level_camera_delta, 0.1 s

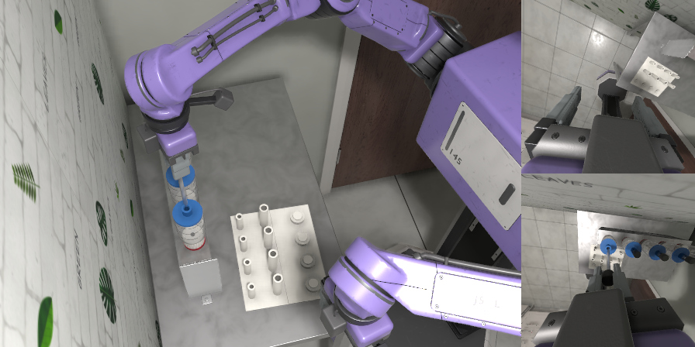R -140 798 522, -1 100 -1, -51 1 86, 20. L 124 836 256, 0 100 0, -44 0 90, 94. Base. Camera 2020, 0 85 53, 100 0 0

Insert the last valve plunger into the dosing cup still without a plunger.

R500515500500500500498 L500500500 B500500500
